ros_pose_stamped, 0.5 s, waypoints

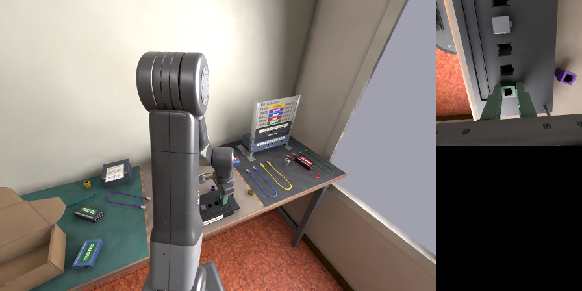R 348 -248 48, 0 0 -100, 100 0 0, 21. Base. Camera -88 -36 665, 75 -33 -57, -40 -92 0
pose: {position: {x: 0.3480, y: -0.2482, z: 0.0484}, orientation: {x: -0.707, y: -0.707, z: 0.000, w: 0.001}}
gripper: {position: 0.0211}
base: {forward: 0.0000, left: 0.0000, turn_left: 0.000}

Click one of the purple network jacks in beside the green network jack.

pose: {position: {x: 0.3484, y: -0.2483, z: 0.0483}, orientation: {x: -0.708, y: -0.706, z: 0.001, w: 0.001}}
gripper: {position: 0.0321}
base: {forward: 0.0000, left: 0.0001, turn_left: 0.000}
